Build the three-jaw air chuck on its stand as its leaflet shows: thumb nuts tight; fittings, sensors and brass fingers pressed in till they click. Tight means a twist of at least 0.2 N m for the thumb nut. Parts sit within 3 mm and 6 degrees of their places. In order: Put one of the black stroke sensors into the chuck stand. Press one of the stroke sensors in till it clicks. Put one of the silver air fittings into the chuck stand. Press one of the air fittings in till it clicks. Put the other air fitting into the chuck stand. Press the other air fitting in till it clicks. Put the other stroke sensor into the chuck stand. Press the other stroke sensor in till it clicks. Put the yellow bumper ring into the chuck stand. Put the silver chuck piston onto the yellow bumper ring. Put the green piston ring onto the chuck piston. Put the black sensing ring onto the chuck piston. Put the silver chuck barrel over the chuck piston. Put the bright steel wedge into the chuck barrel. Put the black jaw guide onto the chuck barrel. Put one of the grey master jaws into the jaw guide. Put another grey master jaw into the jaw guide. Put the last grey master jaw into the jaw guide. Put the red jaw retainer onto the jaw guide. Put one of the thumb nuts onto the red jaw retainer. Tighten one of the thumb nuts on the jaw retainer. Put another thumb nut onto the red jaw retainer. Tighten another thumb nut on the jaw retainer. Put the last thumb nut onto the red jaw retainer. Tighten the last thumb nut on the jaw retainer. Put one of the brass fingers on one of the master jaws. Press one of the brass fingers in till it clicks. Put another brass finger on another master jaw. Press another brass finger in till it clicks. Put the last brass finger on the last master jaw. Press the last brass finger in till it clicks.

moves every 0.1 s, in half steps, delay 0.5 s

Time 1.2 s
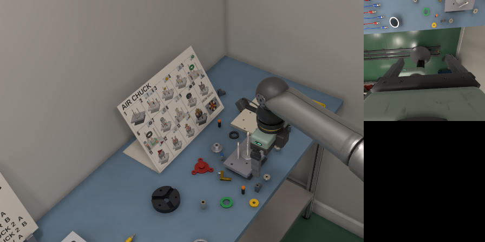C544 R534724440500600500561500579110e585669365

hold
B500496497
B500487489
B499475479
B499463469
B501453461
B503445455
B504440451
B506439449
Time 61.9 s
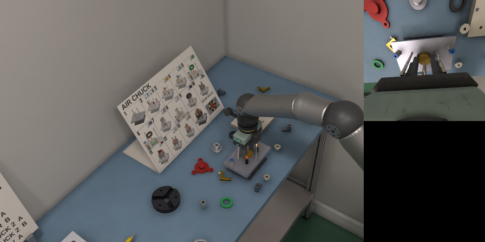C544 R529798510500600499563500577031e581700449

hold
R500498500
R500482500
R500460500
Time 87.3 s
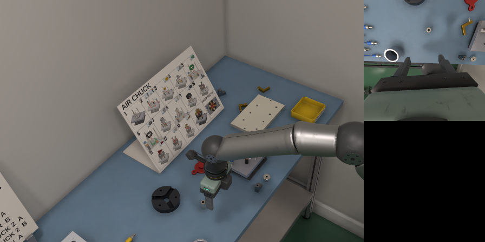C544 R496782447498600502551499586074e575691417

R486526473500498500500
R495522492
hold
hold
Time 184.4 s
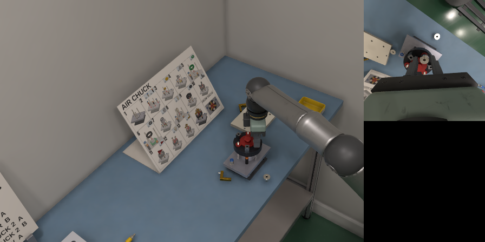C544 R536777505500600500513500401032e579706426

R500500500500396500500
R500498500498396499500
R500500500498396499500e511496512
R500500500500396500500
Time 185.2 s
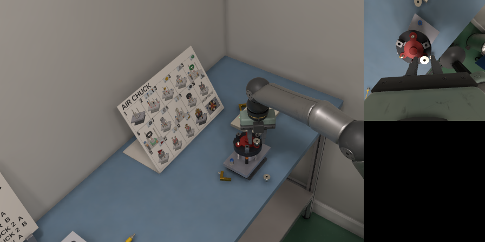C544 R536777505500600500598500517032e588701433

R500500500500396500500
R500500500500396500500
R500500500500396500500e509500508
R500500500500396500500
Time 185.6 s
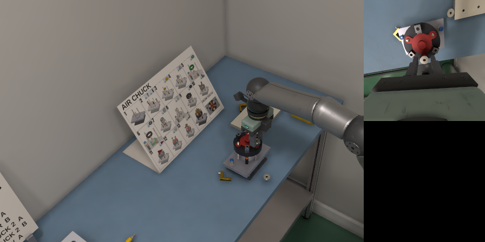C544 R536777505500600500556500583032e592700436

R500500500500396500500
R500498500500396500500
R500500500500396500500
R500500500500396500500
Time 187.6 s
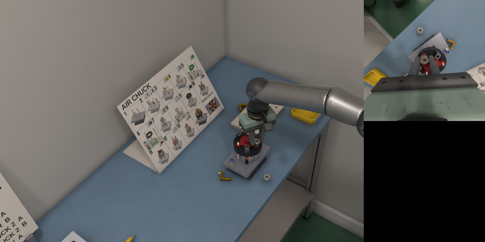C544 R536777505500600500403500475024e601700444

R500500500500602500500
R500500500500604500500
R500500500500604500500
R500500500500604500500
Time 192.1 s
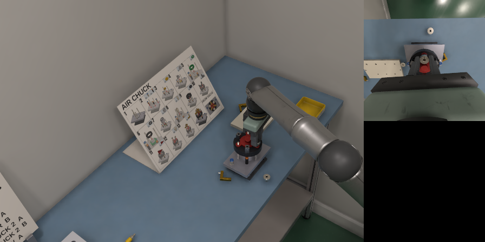C544 R536777505500600500443500418025e574709423

R502454497502478501500
R504452493502458501500
R505464489503444499500
R505478489503438499500
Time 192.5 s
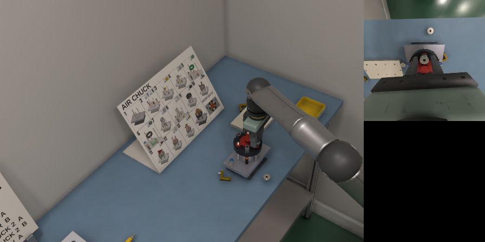C544 R536776505500600500443500418034e574709423

R504488490500438500507
R505496492500438500500
R506500490502438501500
R506504490503438499500
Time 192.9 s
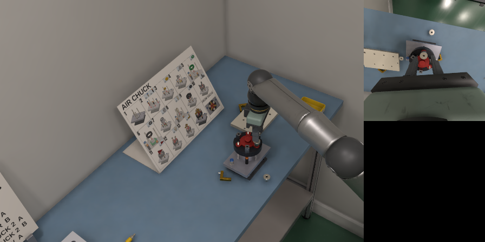C544 R537767503499600501469501405034e579704422

R506506490503438499500
R505508489503438499500e516490493
R506508490503438499500
R505510489503436499500
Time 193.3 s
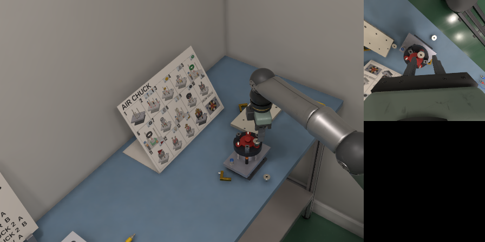C544 R538765501498600502517502402041e585700422

R506512490503438499500
R505514492503438499500
R506518490504438498500
R506518490504438498500
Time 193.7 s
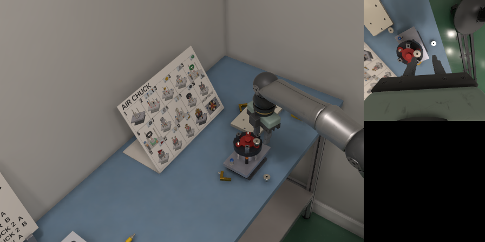C544 R539767499498600504561504421041e589698421

R505520489504438498500
R506524490504438498500
R505528489504438498500
R504532490504438498500
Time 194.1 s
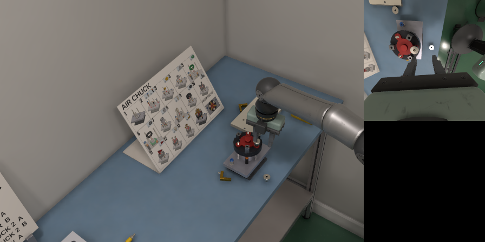C544 R540770496497600505591505460041e593695421

R505542489504438498500
R506554490504440498500
R505568492504446498500
R504582493502458497500e479512511
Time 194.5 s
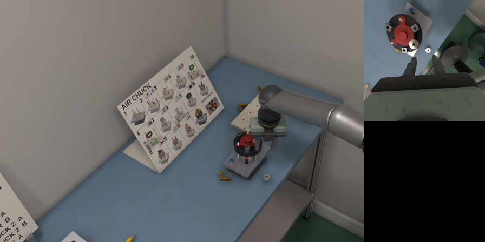C544 R541776494496600506600504507041e597693421

R503576495501474498500e475514510
R501556498
R500530500
R500512500
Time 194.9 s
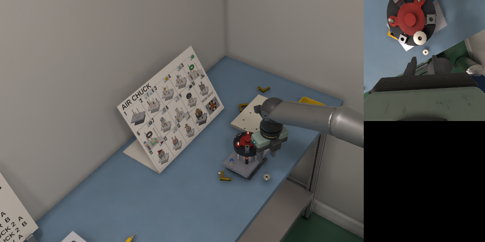C544 R543788492495600507586501551041e598694423

hold
hold
hold
R500514500
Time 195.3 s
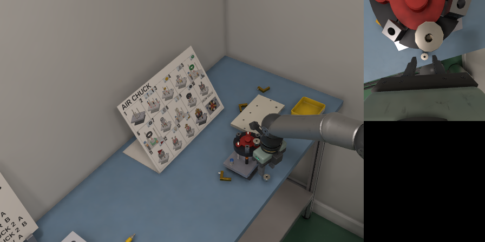C544 R543801491495600507580500560041e593696425

R500530500
R500536500
R500532500502500501500
R500520500
R500510500500500500472
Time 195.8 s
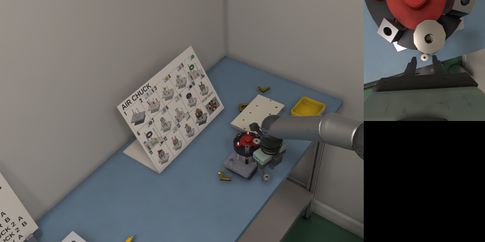C544 R543801491495600507580500560041e593697426

hold
R498502499
hold
R500496500
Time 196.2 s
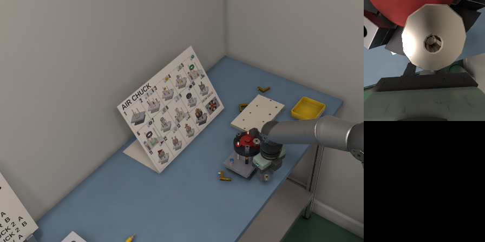C544 R543808491495600507580500560041e590698427

R500480500
R500456500
R500426500
R499404502500498500500
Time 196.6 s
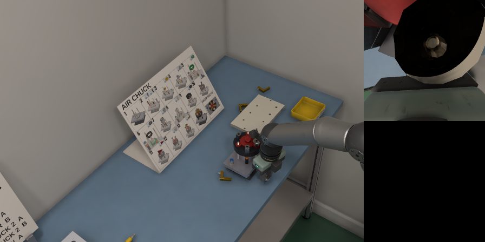C544 R543809491495600507580500560024e590699427

R500398504500490500500
R496400510498480499500
R491412518498464496500
R487428525498448496500
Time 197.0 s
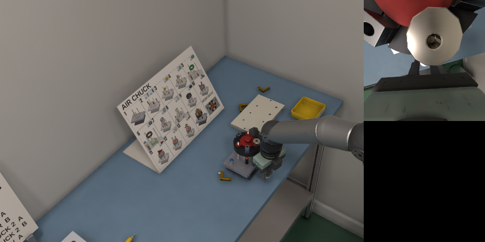C544 R543802491495600507580500560024e594696425

R485448528499442497500
R486464529499440497500
R484476530499440497500
R484482530498440499500e480516528
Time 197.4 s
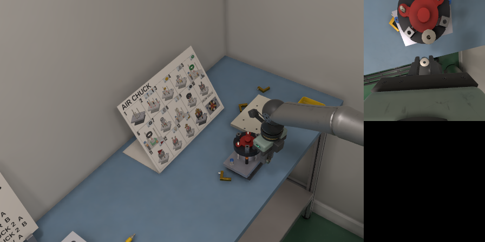C544 R542780493494600506572500569024e600692424

R486488529498438499500e482518529
R488492528500438500500e485520531
R486492529499440502500e488520535
R485492528499440502500
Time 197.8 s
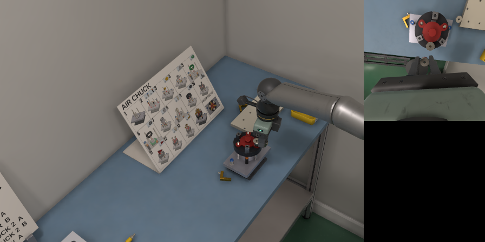C544 R539769499495600503534499594024e598695430

R485496528499440502500
R485496528499438502500
R486500529499438502500
R486506529499440502500
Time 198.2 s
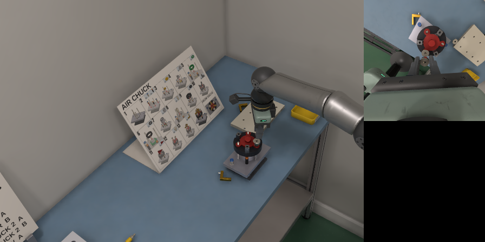C544 R536766505495600499487500599024e595699437

R485518528498442503500
R487532525498446503500
R492536516499466502500
R497532508501486503500
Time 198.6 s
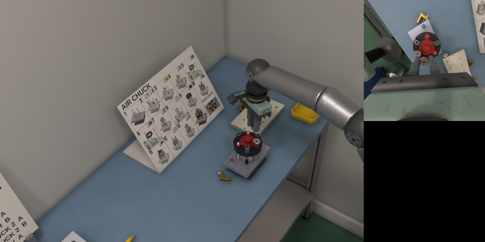C544 R533765512495600496443501582024e592705446

R499518502501494503500
R500504500500498500500
hold
hold
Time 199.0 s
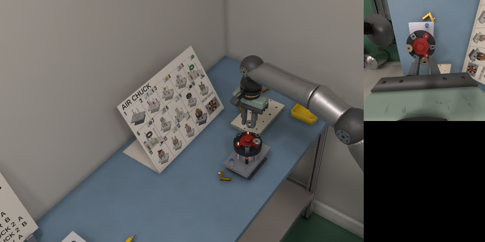C544 R530770518496600492415501552024e590711453

R501506498
R501510498
R501512498
R501512498
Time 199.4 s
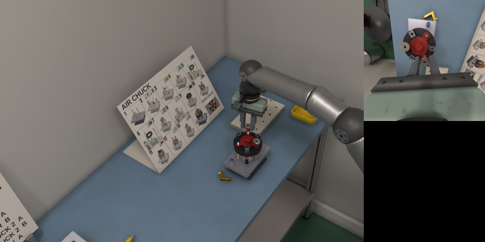C544 R529773518496600492412500548024e590712453

R500510500
R500506500
hold
R501502498
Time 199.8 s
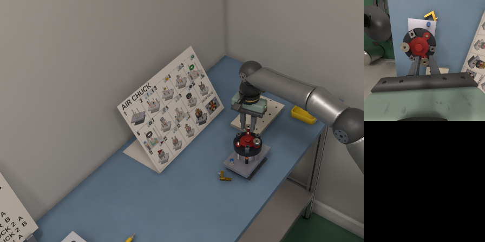C544 R530775518496600492413500548024e590711453

hold
hold
R500500500500500500500
hold
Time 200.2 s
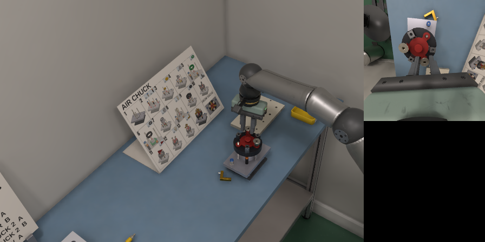C544 R530777518496600492413500548024e590711453

hold
hold
R500500500500500500510
R500500500500500500509
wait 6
R502500501504500498500
R502502504511500493500
R501504506514488492500
R502504504508458495500
R502500501503434499500
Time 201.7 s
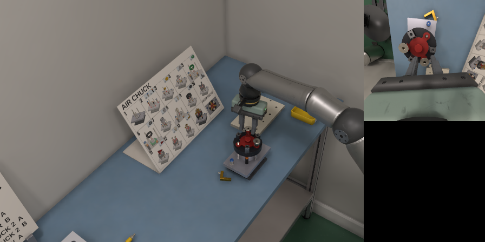C544 R530777518496600492413500548033e590711453

R502500501500426500500
R500500500500426500500
R499500502500426500500
R500500500500438500500
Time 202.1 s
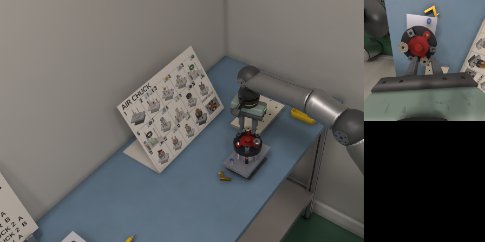C544 R530777519500600500409500541033e590710451

R500500500500468500500
hold
hold
R500500500500500500480
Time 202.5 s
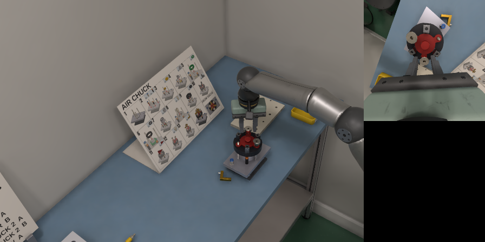C544 R530777519500600500401500486033e592710454

hold
hold
hold
R498500499500518500500
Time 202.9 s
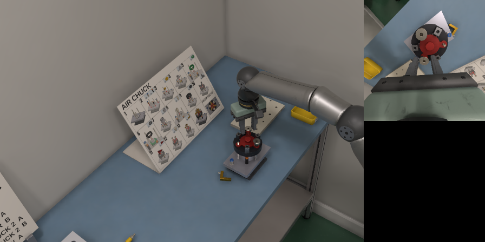C544 R530777519500600500406500465033e593710454

R498500499500558500500
R498500499500588500500
R498500499500600500500
R498500499500602500500e482500484
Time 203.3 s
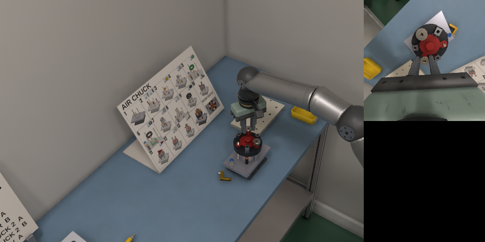C544 R530777519500600500407500464024e593710454

R498500499500602500500
R498500499500602500500
R498500499500602500500
R498500499500602500500
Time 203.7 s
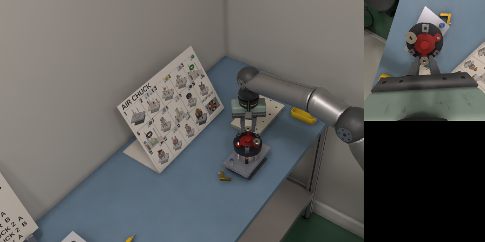C544 R530777519500600500403500523024e591710452

R498500499500602500500
R498500499500600500500
R498500499500600500500e482504484
R498500499500602500500
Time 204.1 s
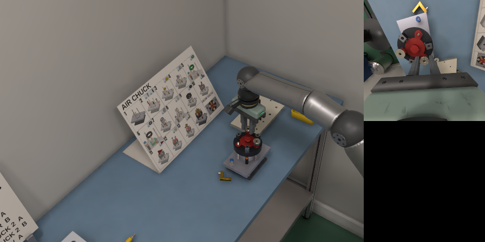C544 R530777519500600500448500585024e587711449

R498500499500602500500
R498500499500602500500
R498500499500602500500
R498500499500602500500
